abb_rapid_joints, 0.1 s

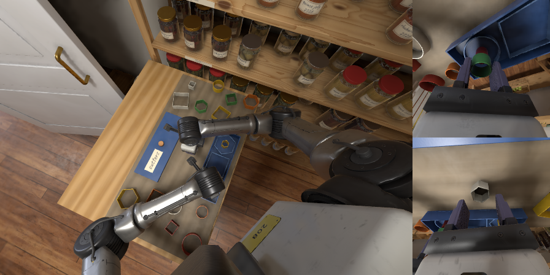R joints 24 29 -55 110 37 -99 24, 387 -129 82, 0 0 -100, 55 -84 0, 54. L joints 43 7 -99 112 42 -95 92, 221 -67 89, 0 0 -100, -26 -97 0, 38. Torso joints 535. Base. Camera 199 -35 795, 23 -21 -95, -67 -74 0
T_ROB_R: MoveAbsJ [24.4,29.2,-54.7,109.6,37.1,-98.5,24.3], vmax, fine, tool0;
T_ROB_R: g_MoveTo 54.0;
T_ROB_L: MoveAbsJ [43.4,7.2,-99.2,112.2,41.8,-95.3,91.9], vmax, fine, tool0;
T_ROB_L: g_MoveTo 38.1;
Set_torso [534.6];
Set_base [0.0,0.0,0.0];

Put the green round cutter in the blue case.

T_ROB_R: MoveAbsJ [24.3,28.7,-55.3,107.7,36.4,-97.0,23.3], vmax, fine, tool0;
T_ROB_L: g_MoveTo 25.0;
